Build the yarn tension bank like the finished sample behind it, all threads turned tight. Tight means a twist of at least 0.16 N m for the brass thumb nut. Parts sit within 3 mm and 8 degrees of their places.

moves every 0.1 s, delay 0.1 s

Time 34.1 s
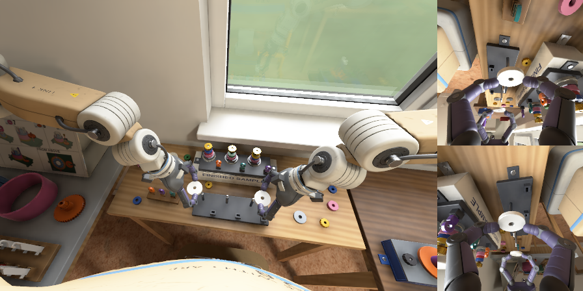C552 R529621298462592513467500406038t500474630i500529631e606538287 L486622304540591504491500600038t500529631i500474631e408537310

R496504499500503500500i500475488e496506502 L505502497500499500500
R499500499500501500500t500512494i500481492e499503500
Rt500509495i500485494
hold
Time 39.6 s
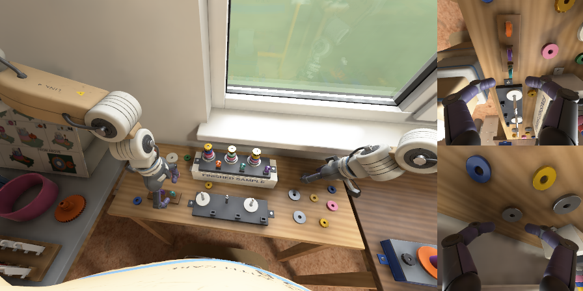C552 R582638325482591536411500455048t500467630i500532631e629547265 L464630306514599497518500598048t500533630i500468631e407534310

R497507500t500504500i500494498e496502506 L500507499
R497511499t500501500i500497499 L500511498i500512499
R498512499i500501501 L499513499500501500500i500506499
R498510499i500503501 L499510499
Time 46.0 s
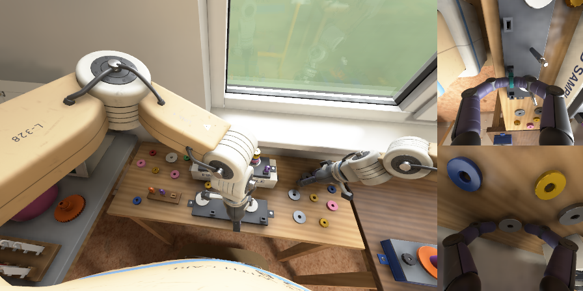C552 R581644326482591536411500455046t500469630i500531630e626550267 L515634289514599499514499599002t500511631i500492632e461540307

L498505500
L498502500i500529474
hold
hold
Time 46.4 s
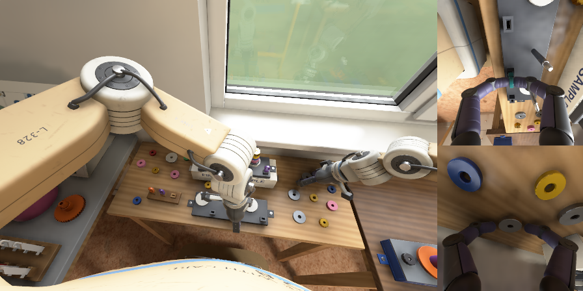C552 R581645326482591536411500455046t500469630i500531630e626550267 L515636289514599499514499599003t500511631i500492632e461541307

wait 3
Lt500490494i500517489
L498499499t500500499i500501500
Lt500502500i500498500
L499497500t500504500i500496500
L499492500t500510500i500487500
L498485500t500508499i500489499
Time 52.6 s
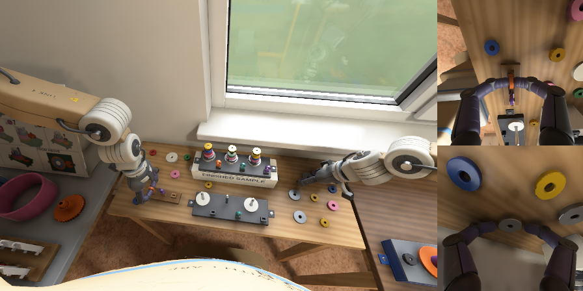C552 R581644325482591536411500455046t500469630i500531630e627549267 L446636309500600500519500598003t500512630i500492630e402534309

L509475496
L520471492500499500500t500494497i500510495
L534477487
L544484484500499500500t500493496i500511494
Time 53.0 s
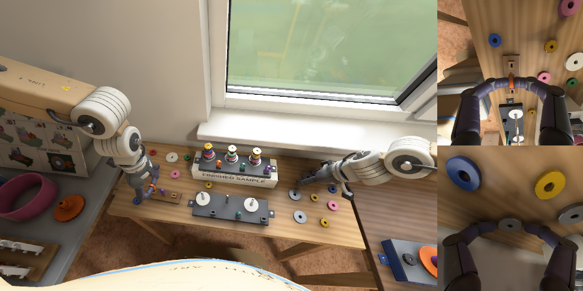C552 R581644325482591536411500455046t500469630i500531630e627549267 L452626307500600500518500598003t500512630i500492631e409527310

L548490483500499500500t500492495i500512492
L549493483500498500500e554496507
L548495483t500491494i500514491
L547496483500499500500
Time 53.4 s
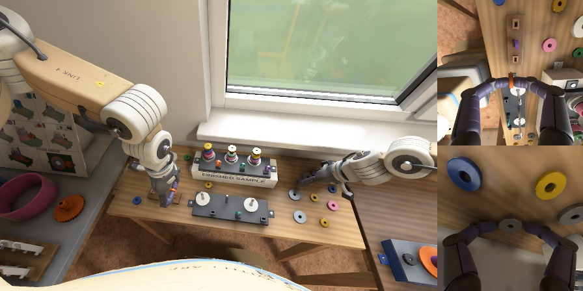C552 R581644325482591536411500455046t500469630i500531630e626549266 L472622300500600500516500599003t500512630i500492631e431525313

L547501483t500490494i500515490
L544507483499499499500
L532515487500499499500t500489493i500517489
L519520493500499499500
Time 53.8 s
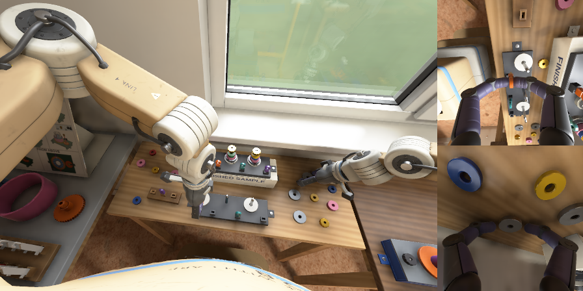C552 R581644326482591536411500455046t500469630i500531630e626549267 L492624293499600499515501599003t500511630i500492631e450530311

L509518496t500488492i500518487
L503512498
L500506499t500487491i500519486
hold
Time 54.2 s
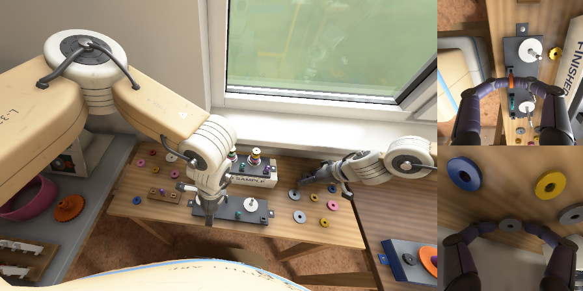C552 R581644326482591536411500455046t500469630i500531630e626549267 L496631292500600499514501599003t500511630i500492631e453534310

Lt500486491i500521485
hold
Lt500485489i500522483
hold
L498499499t500484489i500523482
Lt500484488i500524481
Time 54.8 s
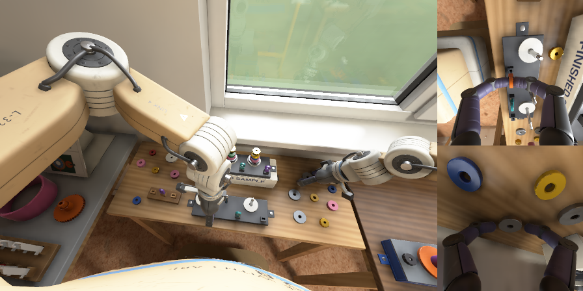C552 R581644326482591536411500455046t500469630i500531630e626549267 L496631292500600499514501599003t500511631i500492631e453535311

hold
Lt500483487i500525479
hold
Li500526478
Lt500482486i500527477
hold
Lt500481485i500528476
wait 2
L498501499501499500500
L498505499502499500500
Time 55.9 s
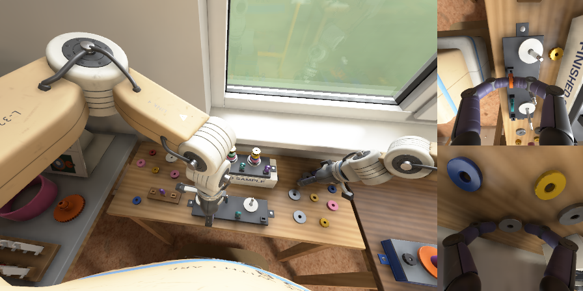C552 R581644326482591536411500455046t500469630i500531630e626549267 L496631292500600499514500599003t500511631i500492631e453535311

L499507499502500500500
L499508499
L498507500
L498505500
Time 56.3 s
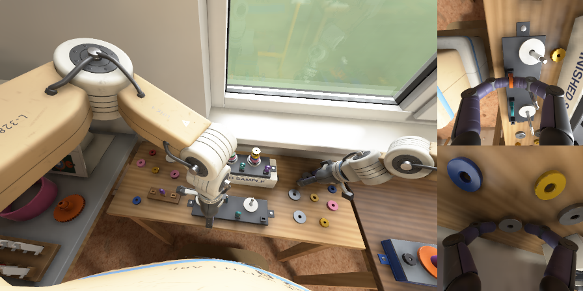C552 R581644326482591536411500455046t500469630i500531630e626549267 L496634292500600501514499599003t500511631i500492631e454537310

L498503499
hold
hold
hold
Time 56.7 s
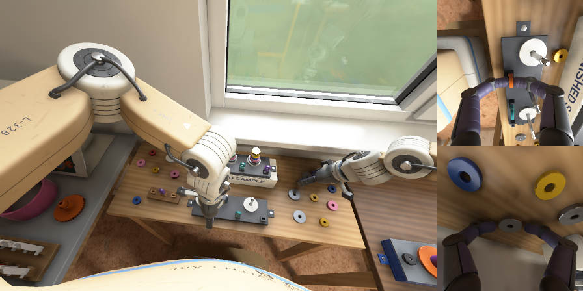C552 R581644326482591536411500455046t500469630i500531630e626549267 L496636292500600502514498599003t500511631i500491631e454538310

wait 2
R499499499t500503500i500495500 L498500499t500490493i500517489
Lt500500499i500501500
Rt500506500i500495500 L498499499t500502500i500498500
R499499499t500506500i500495500 L498497499t500504500i500496500
Ri500495500 L499492499500499500500t500511502i500487500
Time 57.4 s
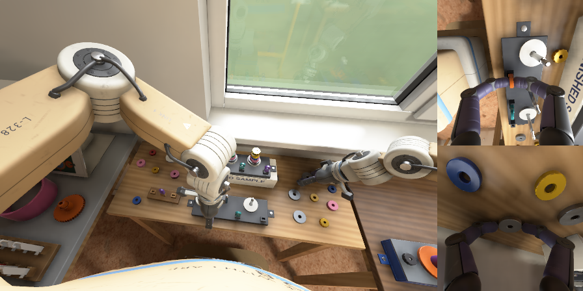C552 R581644326482591536411500455037t500473630i500526630e626549267 L495635292500600502514498599004t500512630i500491631e454538310

Rt500501498i500495498 L498485500500497499500t500520500i500477499e494489502
Rt500509495i500483492 L493474507500492496500e482481506
Rt500516491i500474484 L487467515500487493500t500511499e464476509
Rt500518491i500472484 L478476526499485492500t500504500
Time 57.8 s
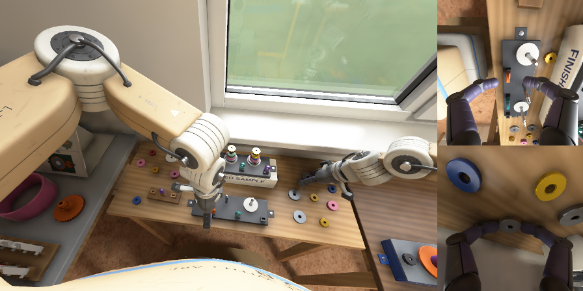C552 R581644326482591536411500455033t500475629i500524629e626549267 L494627295504600502505498600043t500531631i500471631e450533311

R499498500i500473485 L471490535499484492500
R499493499t500515493i500478490 L468502540500483492500
R500488499t500513494i500480491 L468508540502483492500t500499499
R500485498500499500500t500510495i500486494 L468510539502484492500
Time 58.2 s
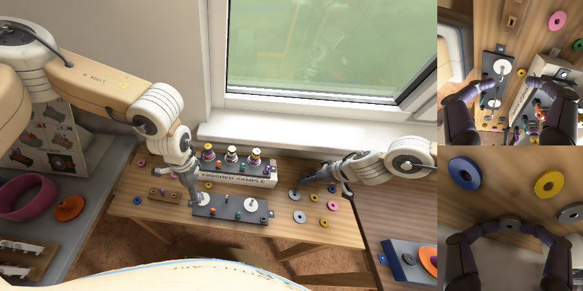C552 R581643325482591536411500455032t500475630i500523630e627549267 L483625310515599504481499598049t500533631i500468630e428531314

R500483497500498500500 L468510539503484492500
R498484496500498500500t500510495i500487494 L468510539503483492500
R496485493500497500500 L467510540504483493500
R493486490500497500500 L468510539504483493500
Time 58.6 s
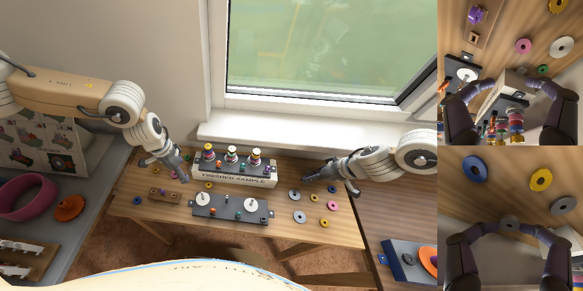C552 R581637324481591536412500452032t500474630i500523630e628546265 L470630327524596512457500590048t500532630i500468630e407536310

R488486487500496500500 L470510537505484493500e475510488
R478485480500494500500 L473511533505485494500
R469485473500492500500 L477511528504487495500
R462486470500490500500t500511495i500485494 L485509519503491496500
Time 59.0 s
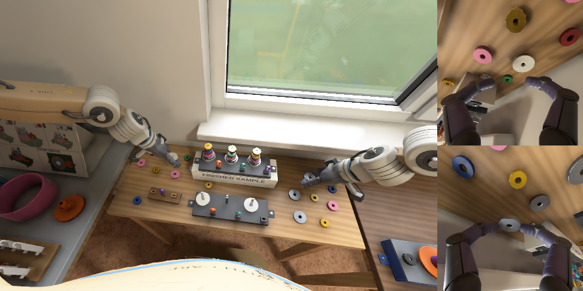C552 R574631317478591534416500446032t500474630i500523630e630543264 L458635343529593523438500578048t500532630i500468630e396541305

R458487471500490500500t500513494i500482492e487495518 L492507509502495498500
R455488476500490500500t500512494i500483492e480494526 L497503503
R453489480499490500500t500509495i500487494 L499500500501499500500
R450490486499490501500
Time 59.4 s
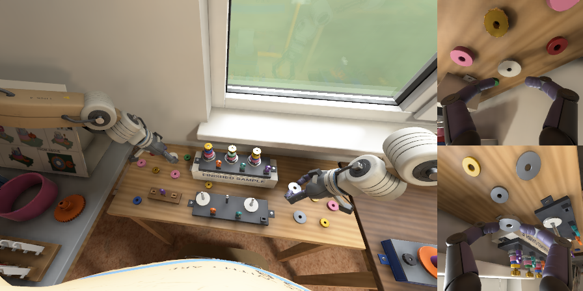C552 R553626305473591531426501433032t500475630i500523630e622541274 L455637348530591527433500574048t500532630i500468630e393544304

R449491490500490501500
R448492494500490500500
R448492497500491500500
R448493499500490500500e453493525
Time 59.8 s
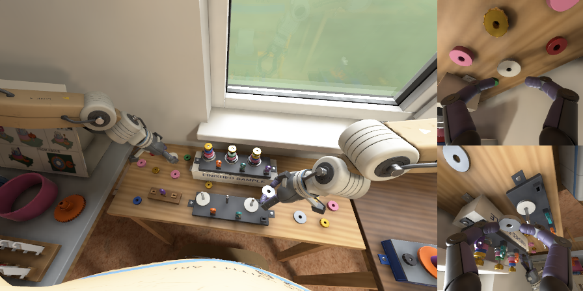C552 R534623303469591527435500424032t500475630i500523630e609541285 L455637348530591528433499574048t500532630i500468630e393544303

R448493500500490500500e452494520
R448492500500490500500e452497515
R448492499500490501500e454500510
R450494499500491501500e457499507
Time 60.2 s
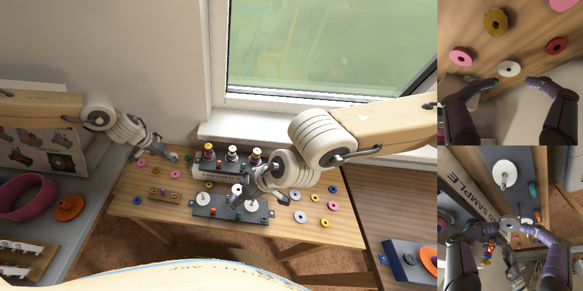C552 R511620303466592521447500415032t500475630i500523630e588539294 L455637348530591528433499574048t500532630i500468630e394544303

R451497500500491501500t500511495i500485493
R458502500500492500500t500513493i500482491
R468507499500493500500t500514492i500479489
R482509499501495501500t500516491i500476487
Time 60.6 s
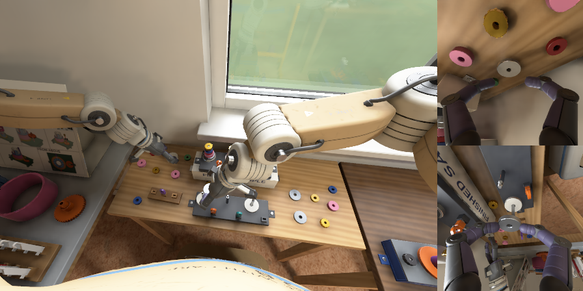C552 R490622303464592516459500409032t500475630i500523630e567540296 L455637347530591528433500574048t500532630i500468630e394544303

R493508499t500518490i500474485
R499504499i500475485
Rt500514493i500480490
R501499499t500510495i500486494
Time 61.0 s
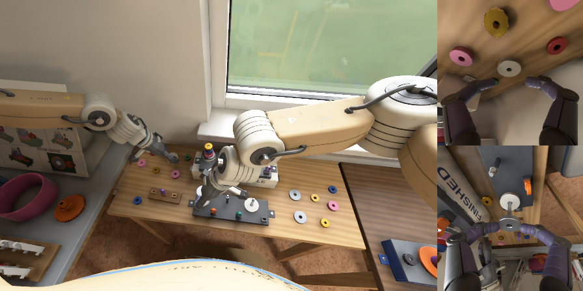C552 R488624303463591516461500408032t500475631i500523630e565542296 L455637347530591528433499574048t500532630i500468630e394544303

Rt500509495i500487494
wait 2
L502498498
R502498499 L503498498
hold
R502499499500499500500
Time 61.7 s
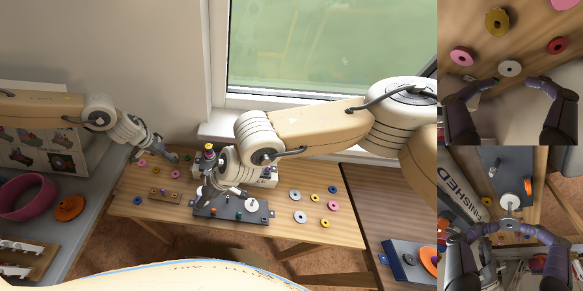C552 R488624303462591516461500408032t500475630i500523630e566542296 L456637347530591528433500574048t500532630i500468630e394544304

hold
R500499498500500500500
R500498498
R501498499
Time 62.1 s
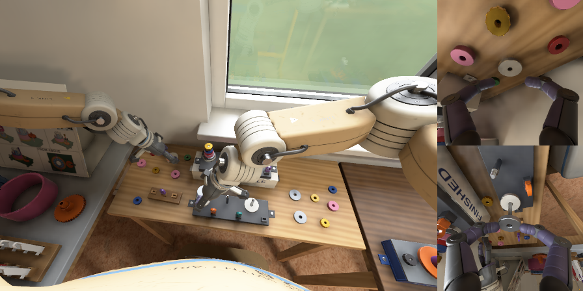C552 R488624303462591516461500408032t500475630i500523630e565542296 L456637347530591528433500574048t500532630i500468630e394544304

hold
hold
hold
R500502499 L502503499t500502503i500498503
R499505500 L502508500
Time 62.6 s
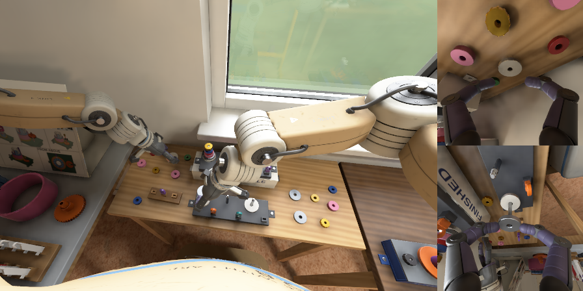C552 R488625303462591516461500408032t500475630i500523630e565542296 L456638347530591528433500574049t500533630i500467631e395544304

R499507500 L502512500
R501508499 L502513500i500500501
R502513498t500511494i500485493 L502510499500501499500
R502517499t500510495i500487494 L501506499
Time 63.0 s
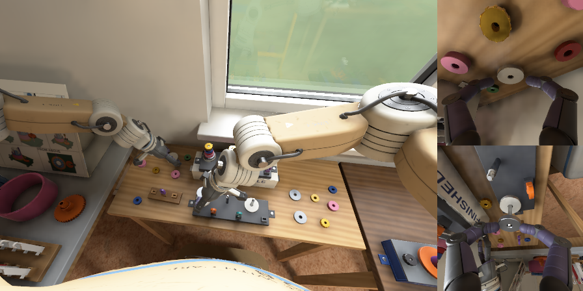C552 R488628303462591516461500408032t500475630i500523630e565544295 L456643348530591527433500574052t500534633i500466633e396547304

R501520499i500485494 L500502499500500500500
R502519499t500512493i500482491
R502514499t500514492i500479489
R501509499t500516491i500477487
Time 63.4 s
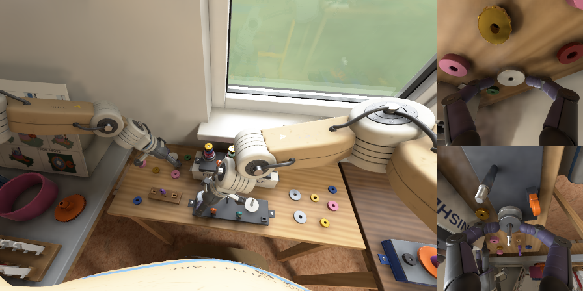C552 R488637304462591516461500408032t500475630i500523630e564551294 L456644348531591527433500574052t500534632i500466633e396548304

Rt500518490i500474484 Lt500501501
R501500499i500475485
Rt500514493i500479489 Li500501501
Rt500516492i500476487
Rt500513493i500480490 Lt500495498i500506498
R501499499t500505498i500493497
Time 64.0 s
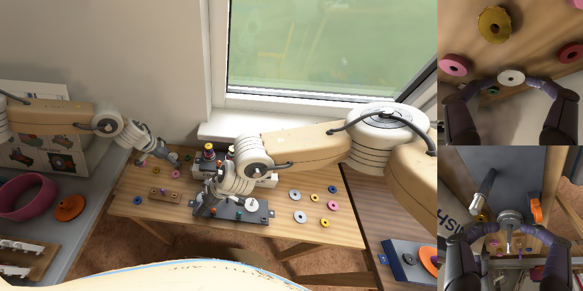C552 R488638304462591516461500408032t500475630i500523630e564552294 L456644348531591527433500574052t500534632i500466633e396548304

R501497499t500499500i500501500 L499502498
R501492499t500497500i500503500 Li500503499
R503485498500501500500t500494500i500506500
R514477496500502500500t500493500i500508500e513483504 Lt500496500i500512496
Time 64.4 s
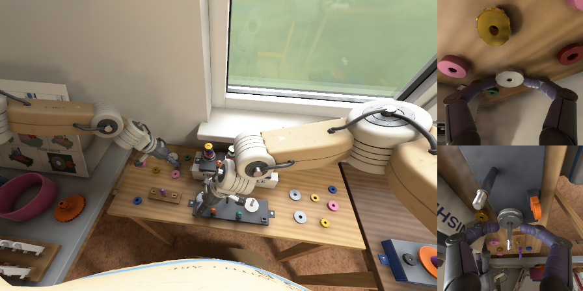C552 R488636304463591516461500408034t500474630i500525630e564551294 L456644348531591527433500574043t500530630i500470631e396548304

R528472494500502500500t500496500i500506500e525479504 Lt500488497i500523490
R540479491500502500500i500503500e538483502 Lt500482493i500530483
R548489490500503500500 Li500526486
R553495490500503500500 Lt500479489i500530484
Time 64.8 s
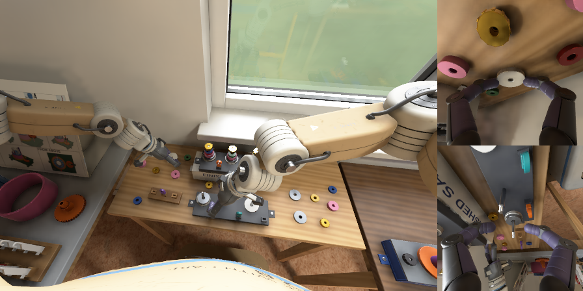C552 R501627301463591517458500409046t500468630i500531631e574544296 L456644348530591527433500574038t500529630i500474629e396548304

R555497493500503500500 L500499499
R553499496499503500500 L501492499
R554499499499503499500 L501482498
R554499503500503499500 L506467493500504500500t500481490i500529484
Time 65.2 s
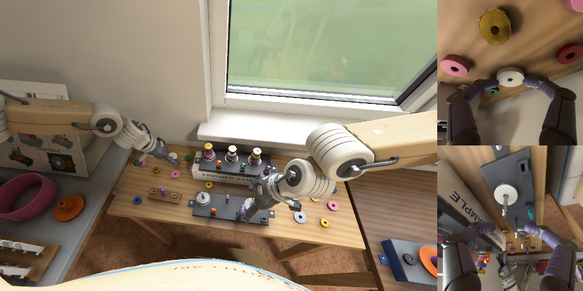C552 R524626299464591519454500411046t500468630i500531631e597543291 L456642348530591527433500574038t500529631i500474631e396548304

R552499506500503500500e548494471 L511460484500509500500t500485492i500524488e496475501
R553499510500503500500 L520463473500511500500t500489494i500518492
R552499513500503500500 L528473463500512500500t500487494i500520491
R550504514500503500500 L532483458500513500500t500485493i500523489
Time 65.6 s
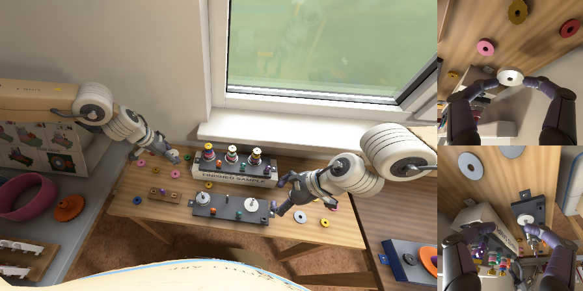C552 R549626303465591521449500414046t500468630i500531631e622540275 L464627337534591523445500583038t500529630i500474631e394538304

R547510513500503500500 L534489456500513500500t500484492i500526486
R535517510 L535491458500512500500t500482491i500529483
R523522506500502499500 L538491459499512500500i500528484
R511519503 L540491462499512500500t500486493i500523488e537495515
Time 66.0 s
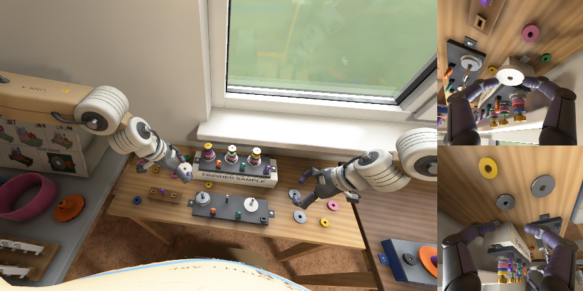C552 R563632308465591521447500415046t500468630i500531631e628542266 L477624321537591518459499591038t500528630i500474631e399537307

R504513501 L543490465500512500500t500490495i500517492e544492515
R500506499 L546490469500512500500t500491496i500516493
L545493473499512500500
L540499478499511500500
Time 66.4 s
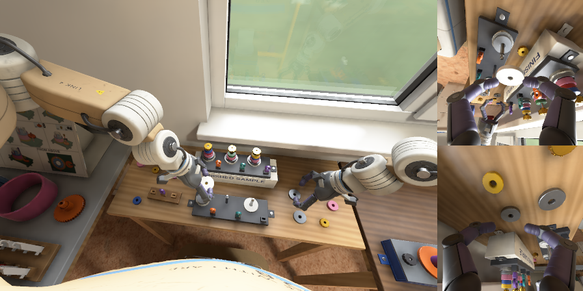C552 R565637308466591522446500416046t500468630i500531631e628545265 L496620307539591510475499597038t500529630i500474631e417535313

L533504483500509499500
L520508489500506499500
L508509495500503500500
L501506498
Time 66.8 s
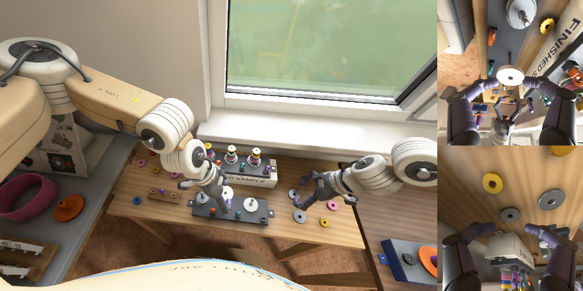C552 R565637308466591522446500416046t500468630i500531631e628545266 L508623301540592505487500599038t500529630i500474631e433538314

L499501499501501499500
hold
L499498499500500500500
hold
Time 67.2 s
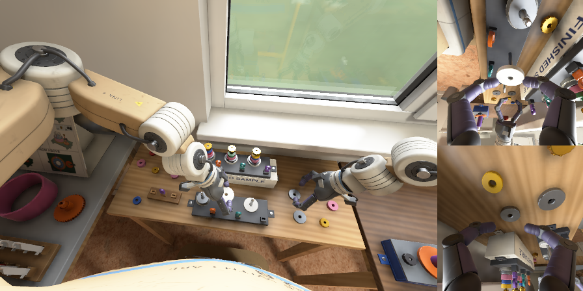C552 R565637308466591522446500416046t500468630i500531631e628545266 L508624301541591505488500599038t500529630i500474631e432539314

hold
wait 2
R498499500 L498499499
R497499500 L497499499
hold
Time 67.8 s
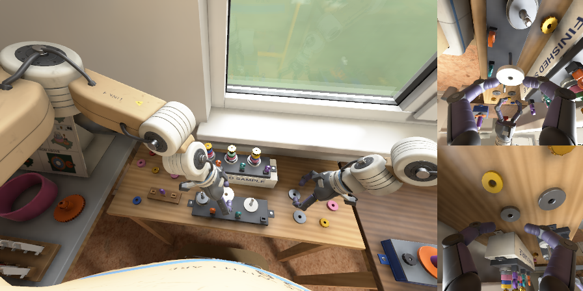C552 R565637308466591522446500416046t500468630i500531631e628546266 L508624301540591505488500599038t500529630i500474631e433538314

hold
hold
hold
R499498499
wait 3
R499503499500501500500 L500502500
R499507500 L501505500
